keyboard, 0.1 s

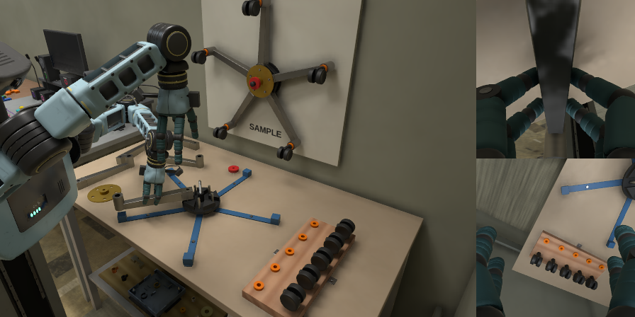R -135 317 675, 0 100 0, 15 0 99, 112, tips 19 -66 131, 19 66 131, -19 66 131, -19 -66 131. L -305 643 939, -25 97 -5, 26 1 -97, 19, tips 19 17 130, 19 -18 131, -19 -17 131, -19 17 131. Base. Camera 715, -1 46 89, 100 1 0

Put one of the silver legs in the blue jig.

L> f5 x15
